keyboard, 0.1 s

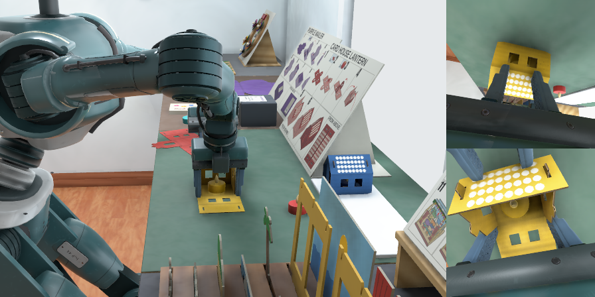R -10 447 1099, -3 96 29, 100 0 10, 74. L -18 404 1173, 6 79 -61, 99 0 10, 35. Base. Camera 462, 0 31 95, 100 0 0

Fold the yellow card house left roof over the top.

R> r7 s2 z6
